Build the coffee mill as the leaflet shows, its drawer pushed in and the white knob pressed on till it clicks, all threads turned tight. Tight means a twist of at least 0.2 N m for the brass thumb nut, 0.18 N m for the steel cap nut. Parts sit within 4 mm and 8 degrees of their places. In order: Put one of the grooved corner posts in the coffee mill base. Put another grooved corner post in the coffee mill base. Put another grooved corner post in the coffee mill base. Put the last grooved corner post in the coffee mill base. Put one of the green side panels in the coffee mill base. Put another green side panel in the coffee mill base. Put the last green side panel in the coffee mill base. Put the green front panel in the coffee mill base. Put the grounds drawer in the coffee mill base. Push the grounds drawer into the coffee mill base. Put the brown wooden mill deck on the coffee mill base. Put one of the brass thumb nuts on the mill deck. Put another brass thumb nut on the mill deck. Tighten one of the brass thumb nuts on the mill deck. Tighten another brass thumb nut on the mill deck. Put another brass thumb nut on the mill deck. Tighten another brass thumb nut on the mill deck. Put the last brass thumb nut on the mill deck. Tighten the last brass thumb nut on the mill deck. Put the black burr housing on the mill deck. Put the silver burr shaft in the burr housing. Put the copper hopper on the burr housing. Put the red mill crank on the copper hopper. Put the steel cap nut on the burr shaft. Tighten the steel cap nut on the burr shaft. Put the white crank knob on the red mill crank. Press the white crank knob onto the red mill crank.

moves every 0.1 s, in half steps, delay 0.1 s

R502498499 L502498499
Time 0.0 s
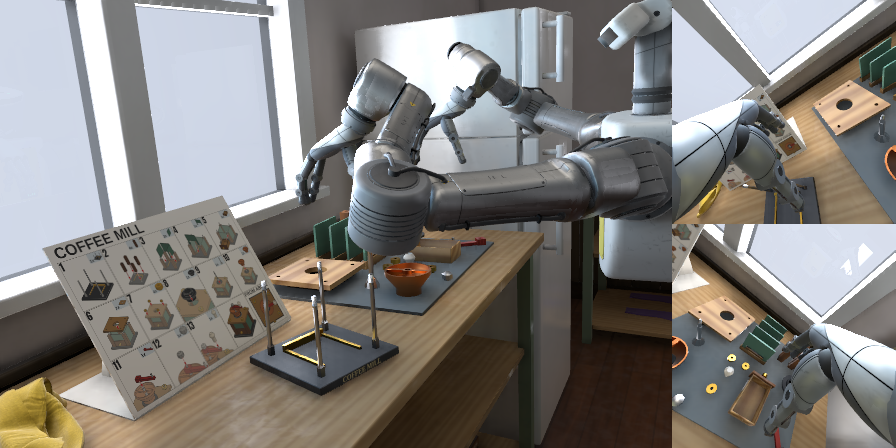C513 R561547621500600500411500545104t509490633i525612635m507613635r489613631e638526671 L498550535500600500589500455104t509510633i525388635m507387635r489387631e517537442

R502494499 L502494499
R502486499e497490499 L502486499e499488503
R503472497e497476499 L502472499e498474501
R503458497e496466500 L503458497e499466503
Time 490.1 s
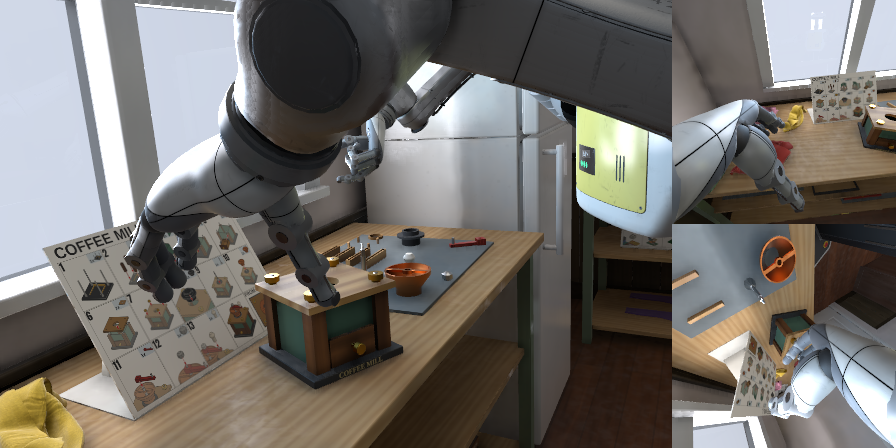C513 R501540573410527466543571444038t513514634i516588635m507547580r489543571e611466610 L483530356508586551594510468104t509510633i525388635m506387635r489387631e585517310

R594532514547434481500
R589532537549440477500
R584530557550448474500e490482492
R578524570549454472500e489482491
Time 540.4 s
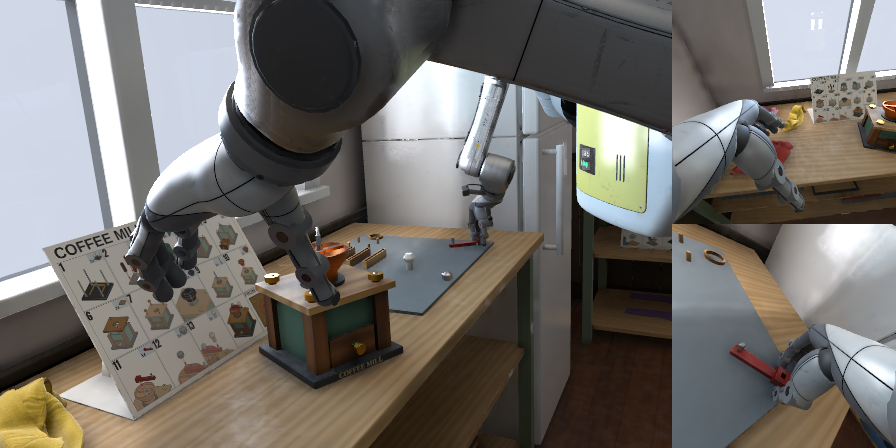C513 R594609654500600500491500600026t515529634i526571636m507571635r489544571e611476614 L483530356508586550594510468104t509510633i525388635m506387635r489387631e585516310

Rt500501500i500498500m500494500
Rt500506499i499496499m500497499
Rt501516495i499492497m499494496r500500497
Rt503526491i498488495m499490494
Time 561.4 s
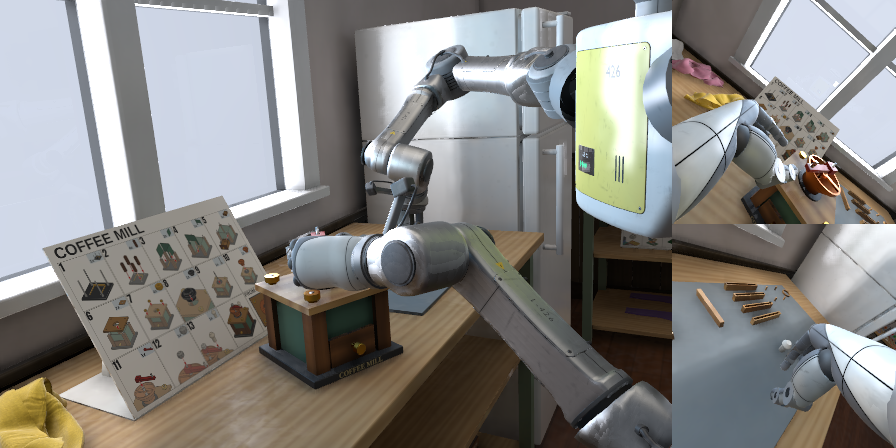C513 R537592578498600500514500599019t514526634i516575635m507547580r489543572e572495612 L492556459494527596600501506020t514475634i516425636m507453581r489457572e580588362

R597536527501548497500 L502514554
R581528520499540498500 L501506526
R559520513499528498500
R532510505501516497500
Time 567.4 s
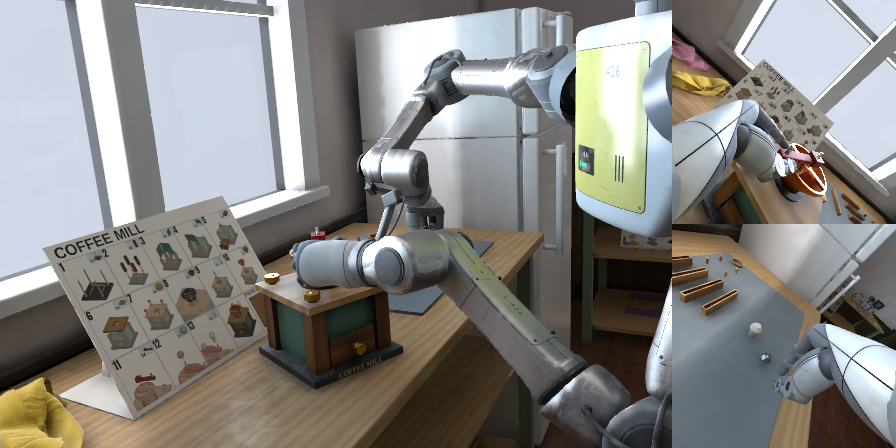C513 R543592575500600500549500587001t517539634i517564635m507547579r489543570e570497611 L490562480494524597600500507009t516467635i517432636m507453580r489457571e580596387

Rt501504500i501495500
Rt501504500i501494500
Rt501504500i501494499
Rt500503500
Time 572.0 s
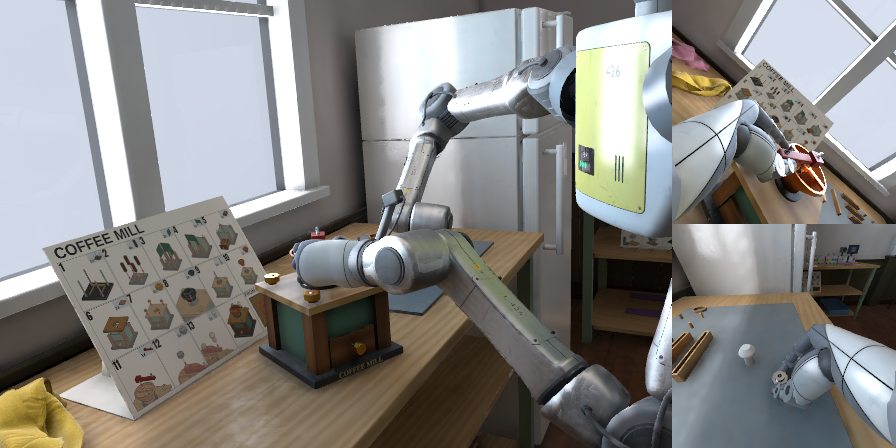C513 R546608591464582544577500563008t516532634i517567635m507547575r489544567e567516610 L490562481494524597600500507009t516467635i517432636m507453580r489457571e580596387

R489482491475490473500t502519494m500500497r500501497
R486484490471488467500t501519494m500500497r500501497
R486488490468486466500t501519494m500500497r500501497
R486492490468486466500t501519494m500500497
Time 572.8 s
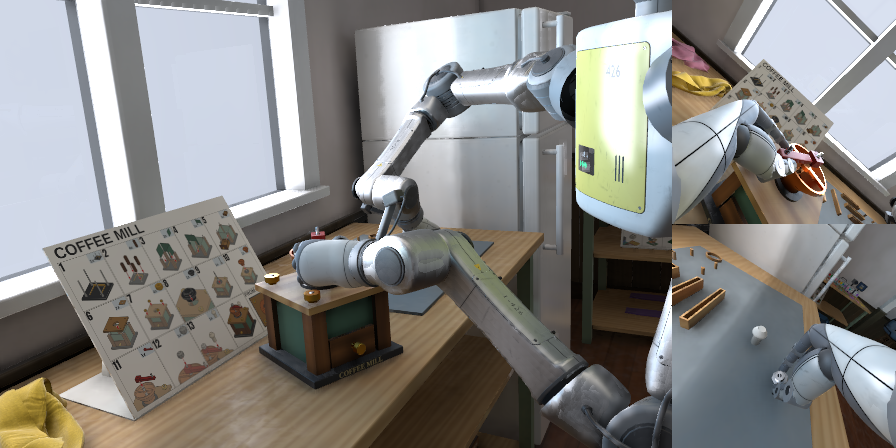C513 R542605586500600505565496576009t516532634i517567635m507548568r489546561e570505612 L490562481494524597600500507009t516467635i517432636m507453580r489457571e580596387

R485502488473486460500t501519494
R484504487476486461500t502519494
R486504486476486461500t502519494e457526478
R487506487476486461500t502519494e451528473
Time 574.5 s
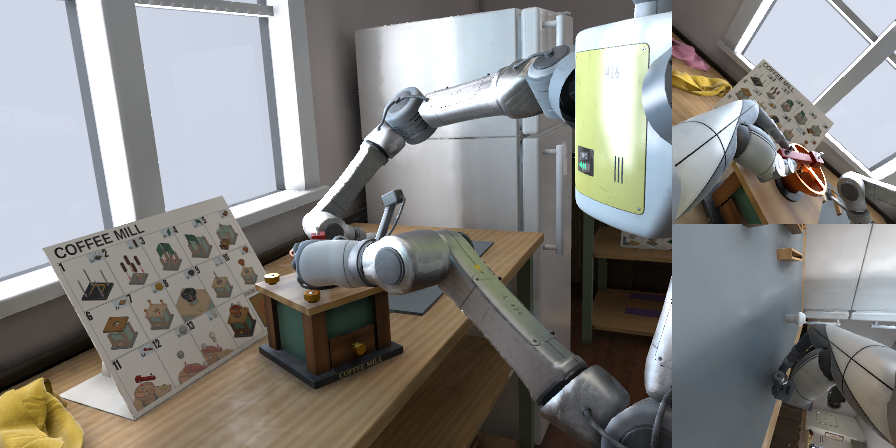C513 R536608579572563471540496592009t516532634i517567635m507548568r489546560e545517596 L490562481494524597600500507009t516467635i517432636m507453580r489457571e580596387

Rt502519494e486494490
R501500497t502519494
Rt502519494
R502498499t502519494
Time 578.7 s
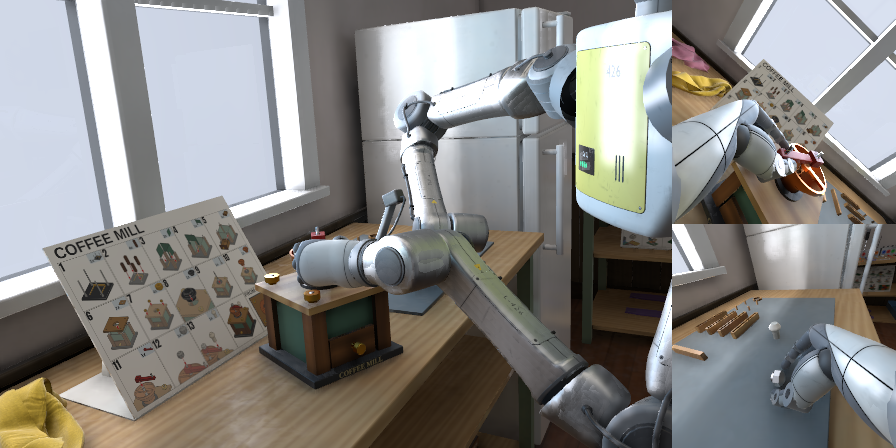C513 R539609577440575528542500591022t514525634i516578636m507547580r489543572e550519600 L490562481494524597600500507009t516467635i517432636m507453580r489457571e580596387

hold
hold
hold
R500496500500500500500e494492499
R498496501e489490495
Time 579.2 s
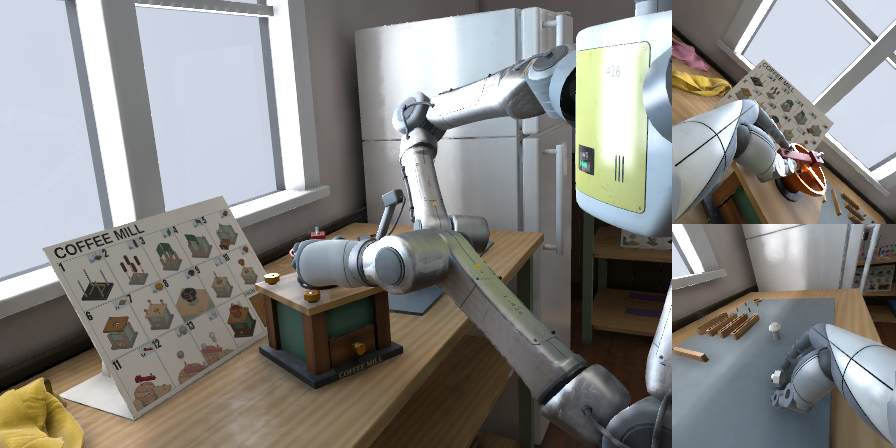C513 R539609577440574529543500590023t514524634i516578636m507547580r489543572e550520600 L490562481494524597600500507009t516467635i517432636m507453580r489457571e580596387

Re492494496
hold
hold
hold
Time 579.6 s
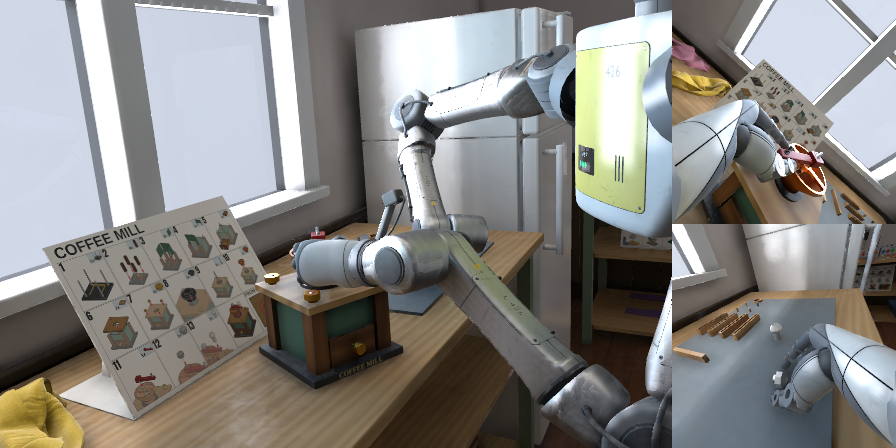C513 R538609578440574529543500590023t514524634i516578636m507547580r489543572e549518599 L490562481494524597600500507009t516467635i517432636m507453580r489457571e580596387

Rt501503500i500496500
Rt501504500i500495500
Rt501504500i500494500
Rt501503501i500494500
Rt501503501i500494500
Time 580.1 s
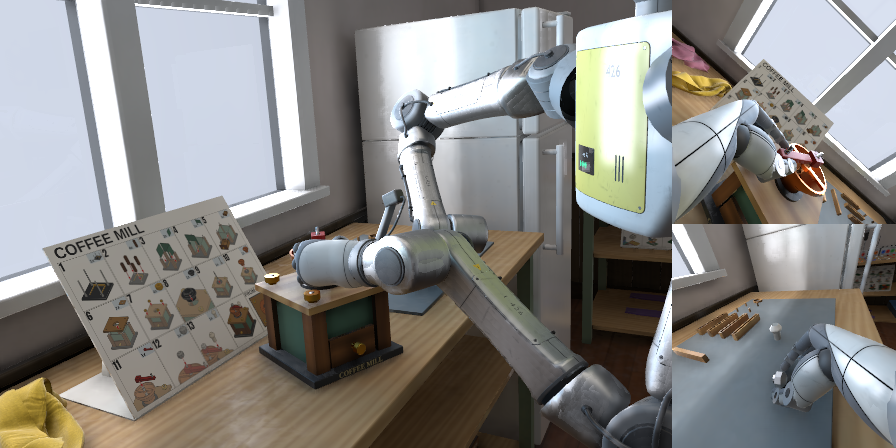C513 R538609578440574529543500590017t515527634i517573636m507547580r489543572e549518599 L490562481494524597600500507009t516467635i517432636m507453580r489457571e580596387

Rt500504500i500494500
Rt501506500i500494500
Rt500502499i500497499
Rt501509498i502491497m500500499r500501499
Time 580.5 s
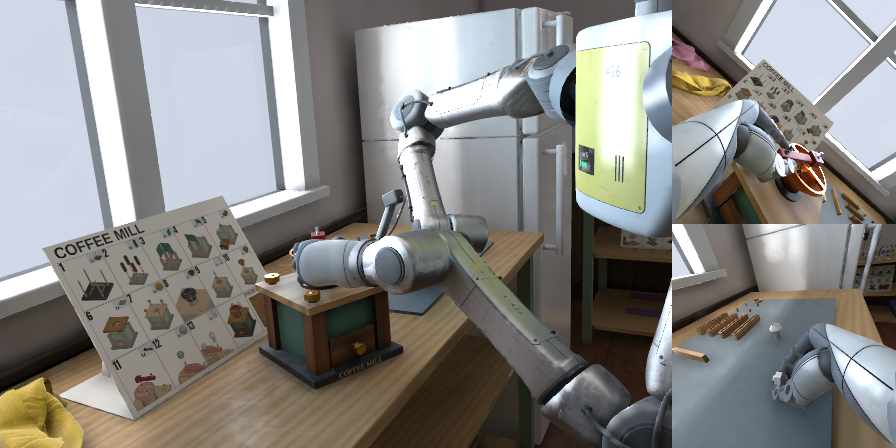C513 R538609578440574529543500590011t515530635i516567636m507547580r489543572e549518599 L490562481494524597600500507009t516467635i517432636m507453580r489457571e580596387

Rt502516495i503484494m500500496r500500497
Rt502522493i503480492r500500497
Rt502521493i503481493m500500497r500500497
Rt502521494m500500497r500500497
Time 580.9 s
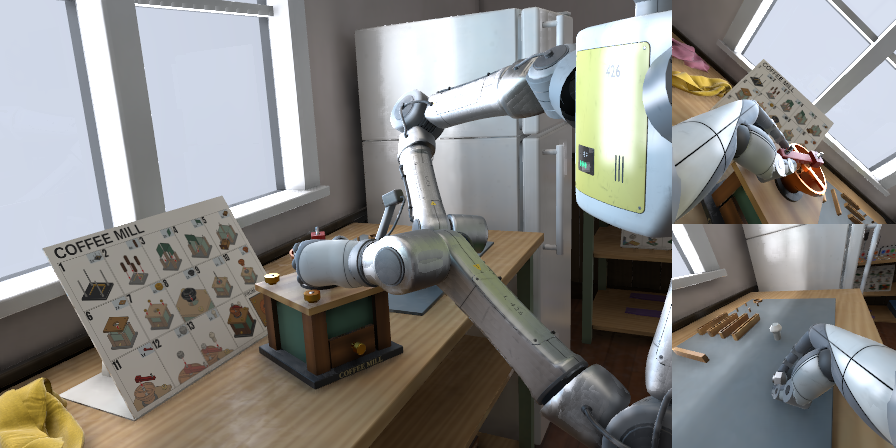C513 R538609578440574529543500590009t515531634i517566635m507547577r489543569e549518599 L490562481494524597600500507009t516467635i517432636m507453580r489457571e580596387

Rt502520494m500500497r500500497
Rt502520494m500500497r500500497
Rt502521494m500500497r500501497
Rt502521494m500500497r500501497
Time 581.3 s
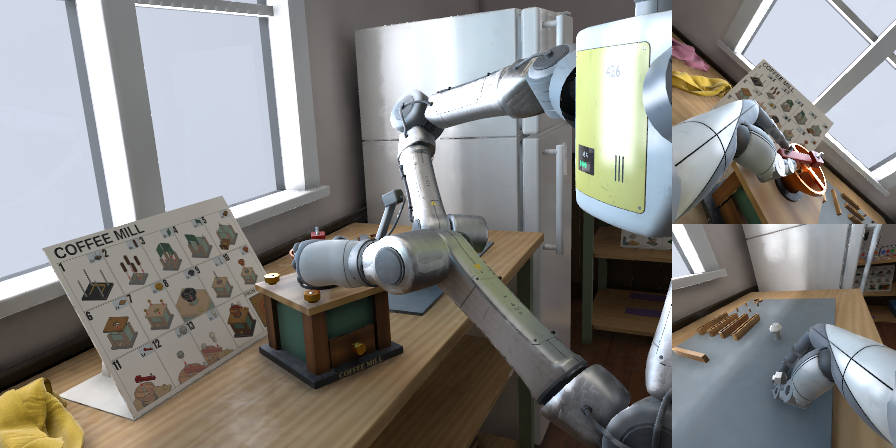C513 R538609578440574529543500590009t515531634i518566635m507548573r489544565e549519599 L490562481494524597600500507009t516467635i517432636m507453580r489457571e580596387

R502494499497500495500t502521494m500500497r500501497
R499488498493502486500t502520494m500500497
R497484502488502472500t502520494m500501498r500501498
R495486503482500459500t502520494m500501498
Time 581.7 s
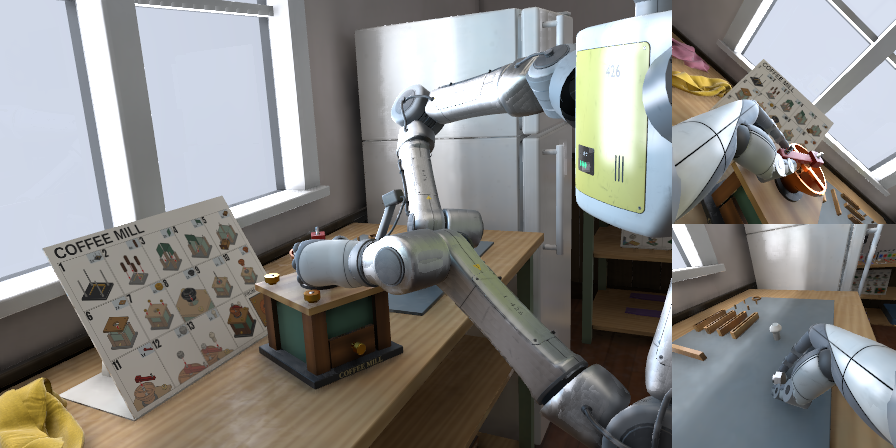C513 R538608578446580526543500590009t515531634i518566635m507548569r489545561e550516600 L490562481494524597600500507009t516467635i517432636m507453580r489457571e580596387

R492490503479500451500t502521494r500502499
R491492501477500448500t502521494
R491492501477500448500t502520494
R491492504476500449500t502520493
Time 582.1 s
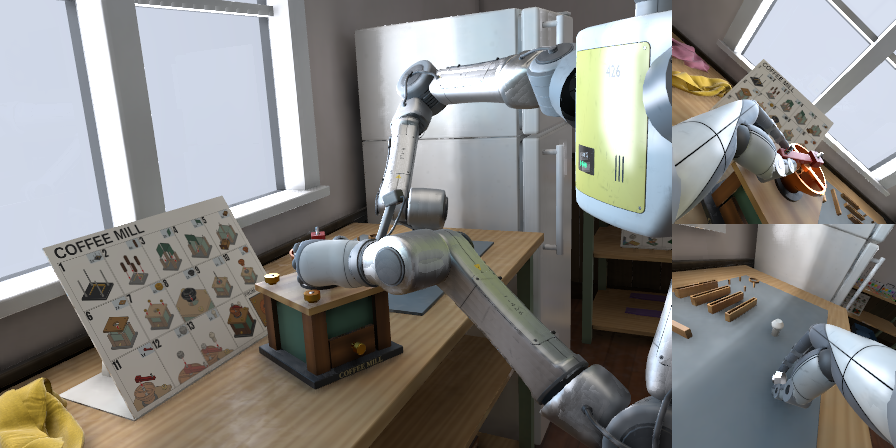C513 R538607578478597513543498590009t515532634i518566635m507549567r489547560e554503604 L490562481494524597600500507009t516467635i517432636m507453580r489457571e580596387

R491494504477500451500t502521493
R489498502478500452500t502520494
R491502501479500454500t502520494
R492504503480500456500t502520494e476512485
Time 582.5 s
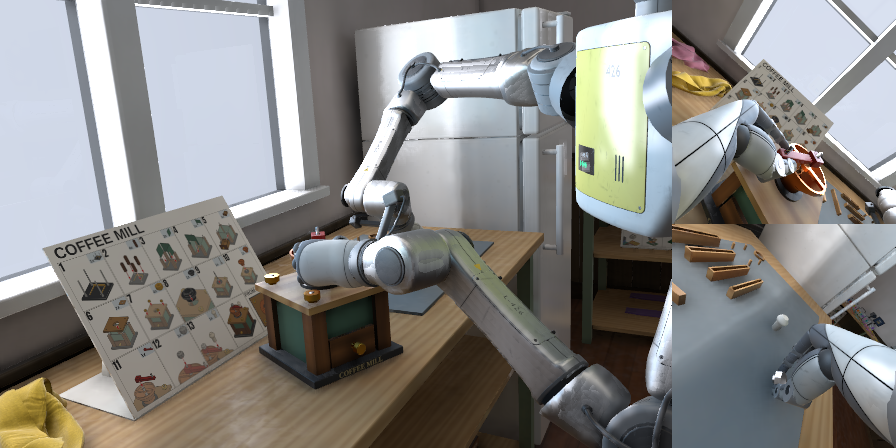C513 R537607578515599496542497591009t515532634i518566635m507549567r489547560e555499604 L490562481494524597600500507009t516467635i517432636m507453580r489457571e580596387

R494504502480500456500t502520494e472516483
R494504502480500456500t502520494
R494506502480498456500t503520494
R494506502480498456500
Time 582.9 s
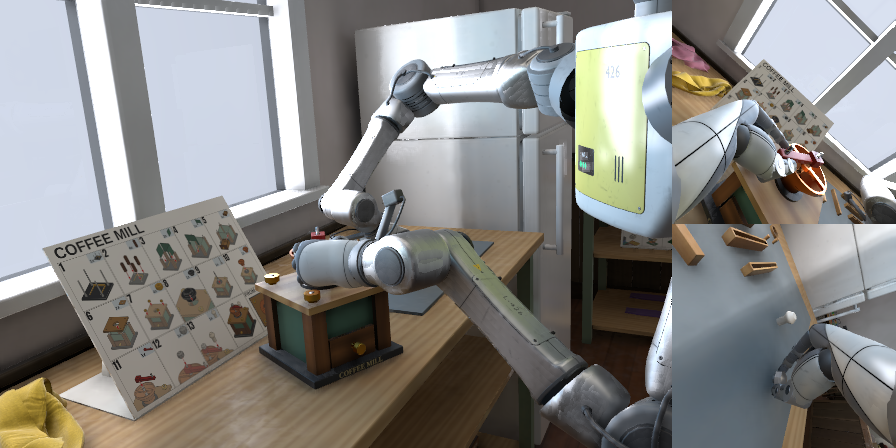C513 R536608578547587482541496591009t515532634i518566635m507549567r489547560e549502601 L490562481494524597600500507009t516467635i517432636m507453580r489457571e580596387

R496504501485500467500
R500502500493500486500
hold
hold
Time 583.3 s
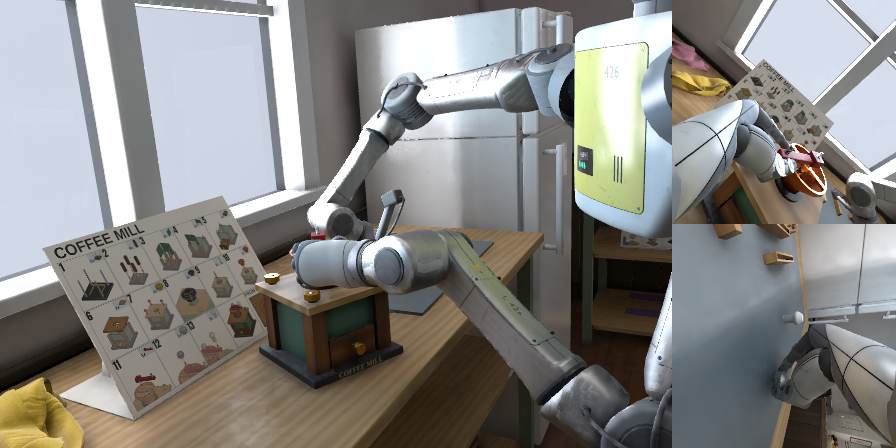C513 R536609579563574475540497591009t515532634i518566635m507549567r489547560e544509597 L490562481494524597600500507009t516467635i517432636m507453580r489457571e580596387

hold
R501500497
R501504497502500499500
R502504499
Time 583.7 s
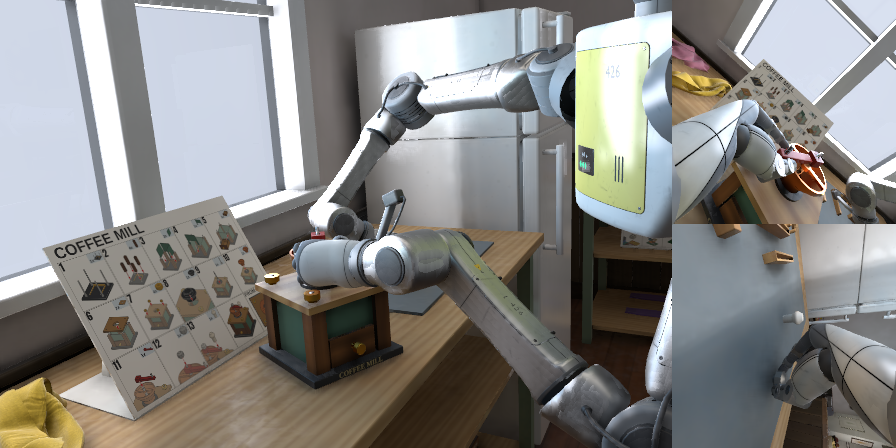C513 R536609578562574475540497591009t515532634i518566635m507549567r489547560e545509597 L490562481494524597600500507009t516467635i517432636m507453580r489457571e580596387

hold
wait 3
R502498499t502510497i501490497
R502500499t500499500i500499500
Ri500501500
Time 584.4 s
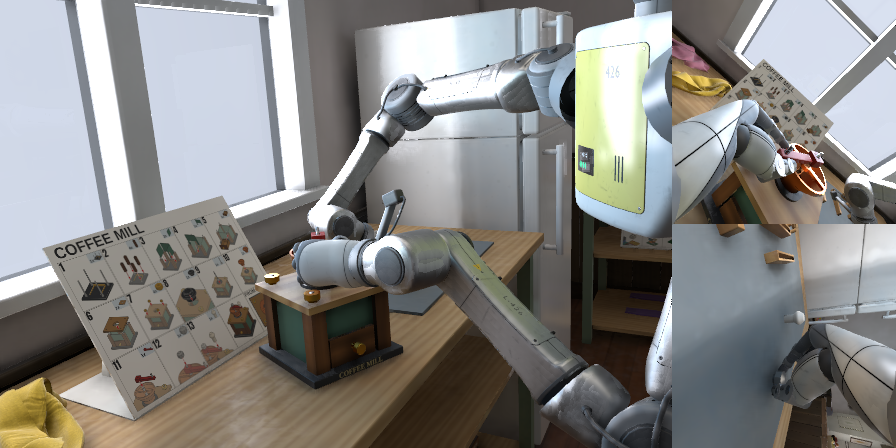C513 R536609579563574476540496591009t515532634i518566635m507549567r489547560e544509597 L490562481494524597600500507009t516467635i517432636m507453580r489457571e580596387

hold
Rt500501500i500501500
Rt500499500i500501500
Rt499496500i500505500m500500501
Rt499493499i500509499m500499506r500498505
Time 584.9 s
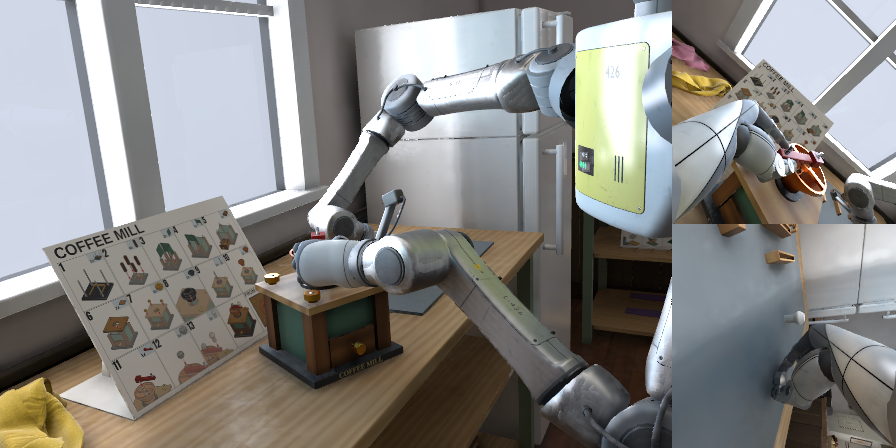C513 R536610579563574476540496591013t515529634i517568636m507549567r489547560e544509597 L490562481494524597600500507009t516467635i517432636m507453580r489457571e580596387

Rt499495500i499507500
Rt500499500m500500506r500499506
Rm499500506r500499506
Rm499500506r500499505
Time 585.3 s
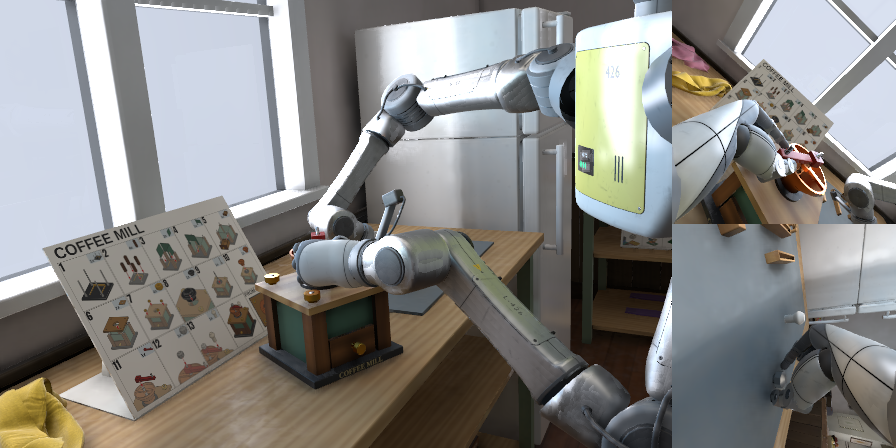C513 R536610579563574476540496591022t514523634i517577636m507548574r489545565e544509597 L490562481494524597600500507009t516467635i517432636m507453580r489457571e580596387

Rm500499504r500499504
Rm500500502
Rm500500501
hold
R503494498505500511500
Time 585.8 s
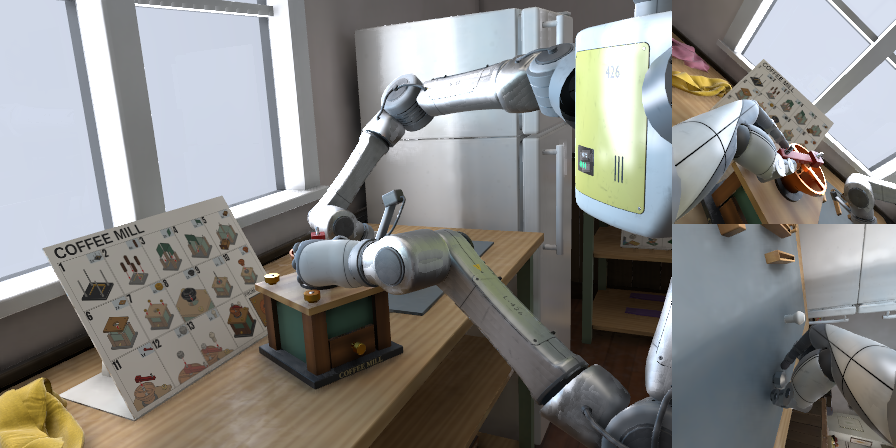C513 R536610579563574476540496591021t514525634i517577636m507547580r489544571e544509597 L490562481494524597600500507009t516467635i517432636m507453580r489457571e580596387

R507492496513500530500
R511488495519500543500
R513490494519500547500
R510492493519500547500
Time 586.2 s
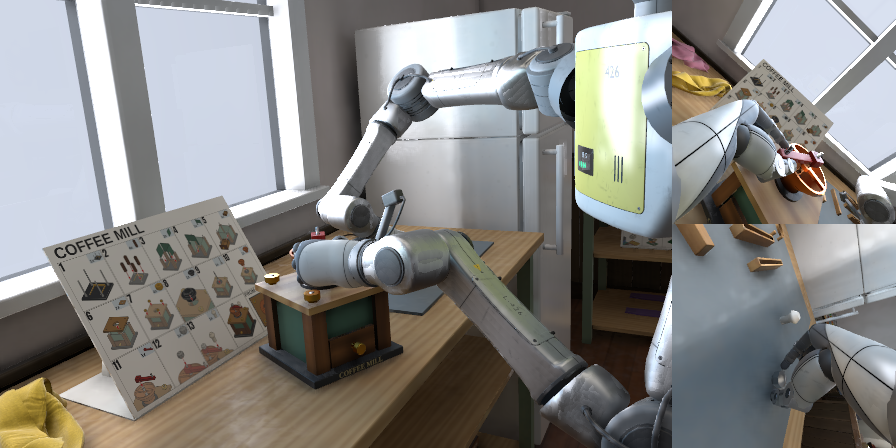C513 R537609578544588484541496591021t514525634i517577636m507547580r489544571e548504600 L490562481494524597600500507009t516467635i517432636m507453580r489457571e580596387

R508494494520500544500
R509496496519500543500
R511496495519500543500
R509496496515500533500
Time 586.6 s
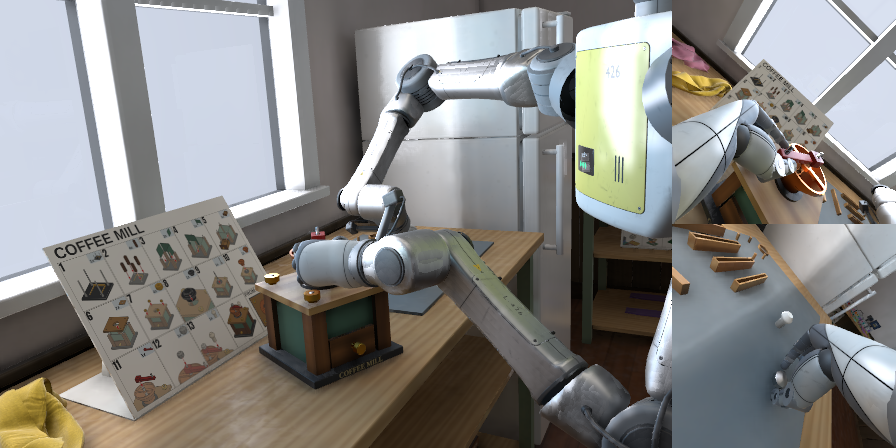C513 R537609578512599497542498591021t514525634i517577636m507547580r489544571e554499603 L490562480494524597600500507009t516467635i517432636m507453580r489457571e580596387

hold
hold
hold
R502500499
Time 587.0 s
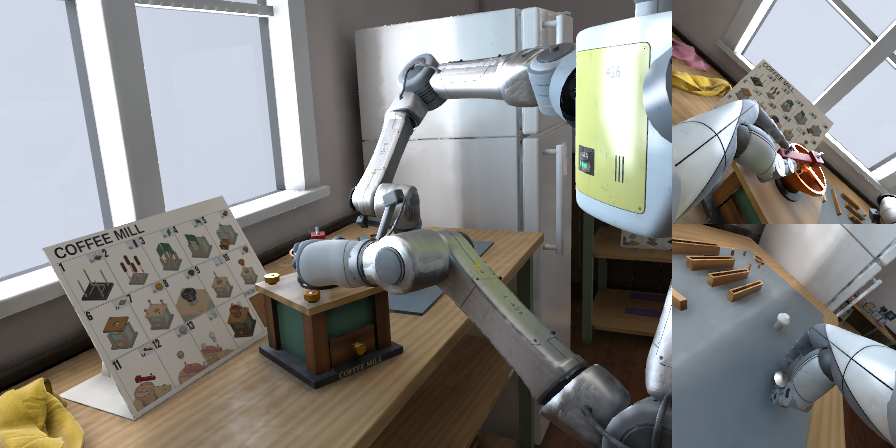C513 R537609578501600502542498591021t514525634i517577636m507547580r489544571e555499604 L490562481494524597600500507009t516467635i517432636m507453580r489457571e580596387

R503502498
hold
R502498499
hold
hold
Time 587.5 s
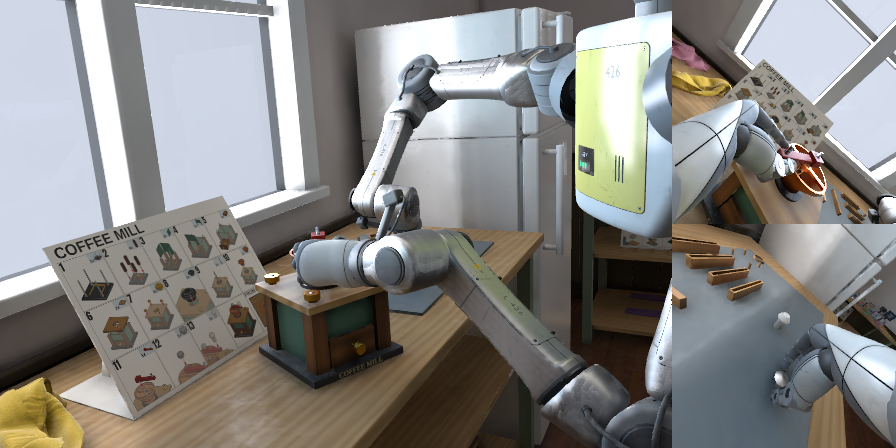C513 R537609578501600502542498591021t514525634i517577636m507547580r489544571e554500604 L490562481494524597600500507009t516467635i517432636m507453580r489457571e580596387

Rt500502500i499497500
Rt501505500i500494500
Ri500494500
Rt501504500i500493500
Rt500504500i500493500
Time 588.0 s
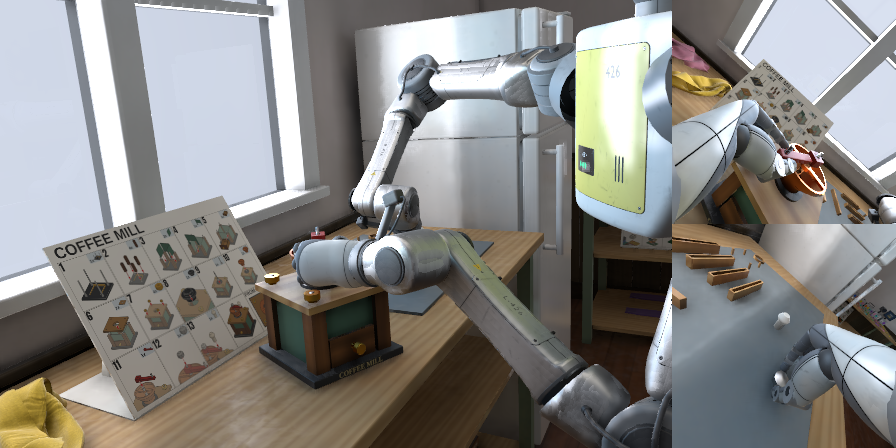C513 R537609578501600502542498591014t515529634i517571636m507547580r489544571e554500604 L490562481494524597600500507009t516467635i517432636m507453580r489457571e580596387

Rt501504500i501493500
Rt500501500i500497499
Rt500507498i501491497m500500499r500500499
Rt501514496i502485495m500500496r500500497
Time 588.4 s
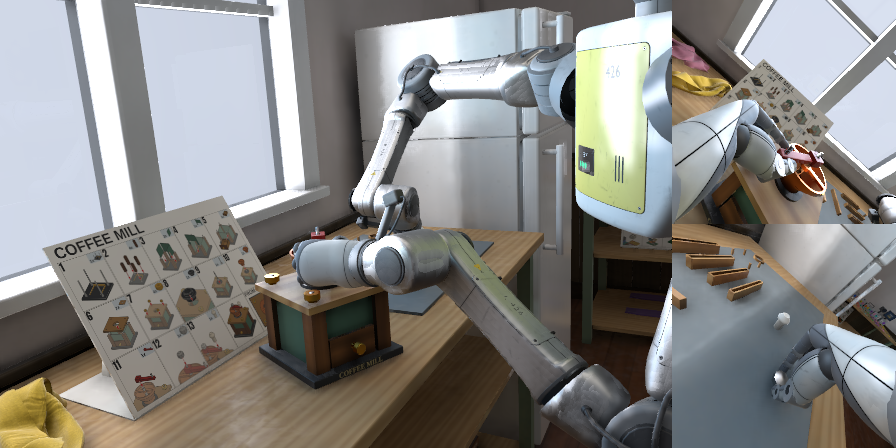C513 R537609578501600502542498591011t515530635i517567636m507547580r489544571e554500604 L490562481494524597600500507009t516467635i517432636m507453580r489457571e580596387

Rt502518494i503483494
Rt502517495m500500497r500500497
Rt502518495i503482494m500500497r500500497
Rt502517495m500500497r500500497
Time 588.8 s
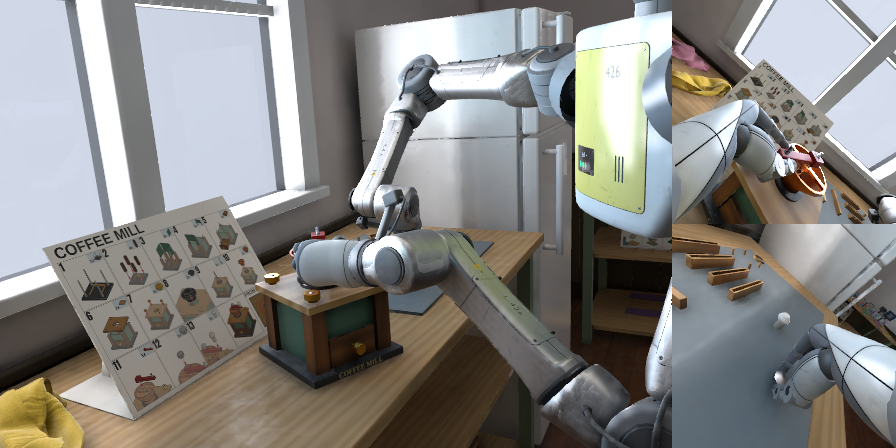C513 R537609578501600502542498591009t515531634i517566636m507547576r489544568e554500604 L490562481494524597600500507009t516467635i517432636m507453580r489457571e580596387

Rt502517495m500500497r500500497
Rt502518495m500500497r500501497
R501494497501500502500t502518495m500500497r500501497
R499472496501498502500t502518495m500500497r500501497e499478498
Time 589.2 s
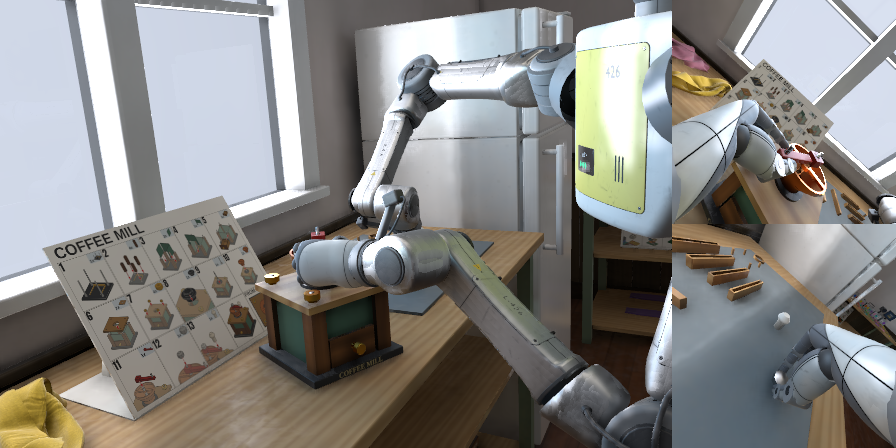C513 R537609578501600502542498591009t515531634i517566636m507548572r489544564e554500604 L490562481494524597600500507009t516467635i517432636m507453580r489457571e580596387

R493448490500492500500t502518495m500500497e506468501
R477432472500476500500t502518495m500501497r500501498e496462493
R458428456500460500500t502518495e483466485 L503498498
R445432443500448500500t502518495r500501499e474470479
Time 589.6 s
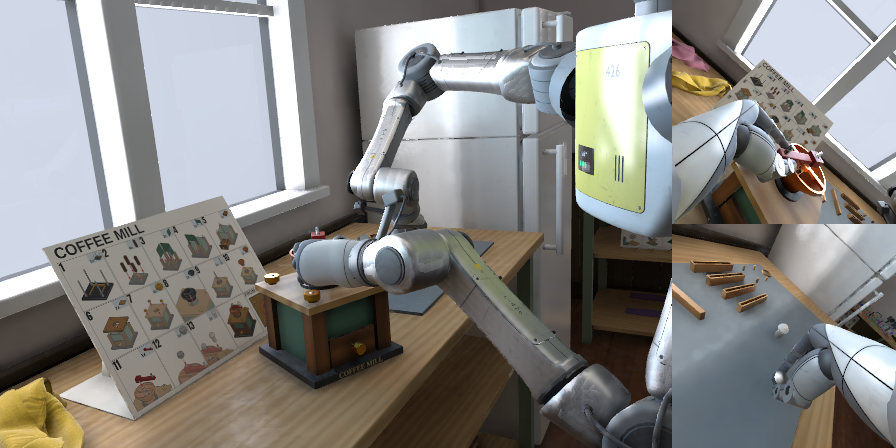C513 R533598574500600502530498595009t515531634i517566636m507548568r489546561e555493604 L490562481494524597600500507009t516467635i517432636m507453580r489457571e580596387

R439438437500442500500t502518495e470472477
R442440435500442500500t502517495e468468473
R444440434500442500500t502517495e471464474
R446440433500442500500t502518495e475466473
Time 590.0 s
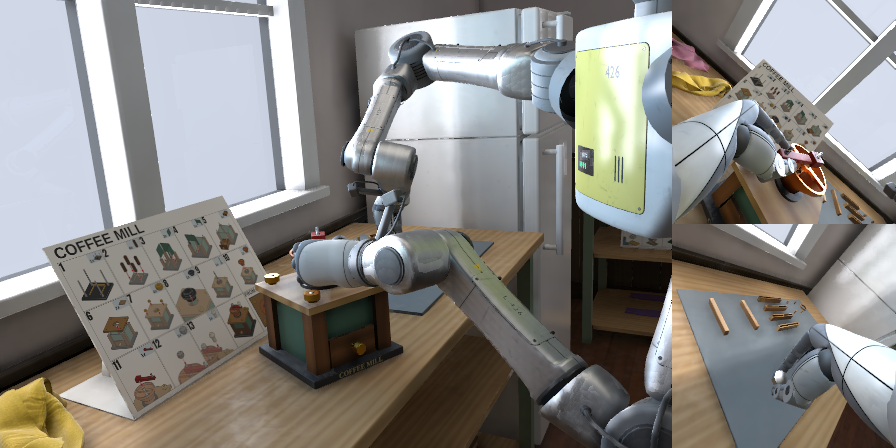C513 R520585561500600502489498599010t515531634i517566636m507549568r489546560e549487599 L490562481494524597600500507009t516467635i517432636m507453580r489457571e580596387

R447440432498442501500t502518495e483464478
R452440431498442501500t502518495e487462477
R455440429498442501500t502517495
R457442428498442501500t502517495
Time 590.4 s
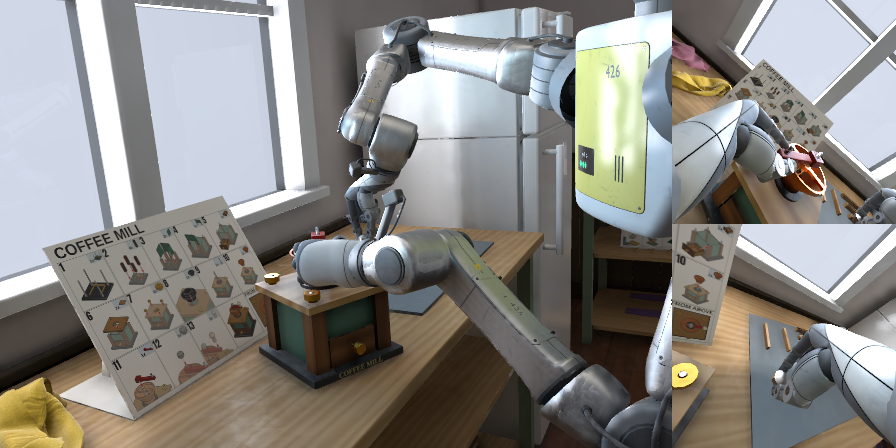C513 R509572547500600502447499585009t515531634i517566636m507549568r489546560e545478594 L490562481494524597600500507009t516467635i517432636m507453580r489457571e580596387

R457440425498442501500t502518495
R461440423497442499500t502518495
R464440421497442499500t502518495
R466440420498440501500t502517495
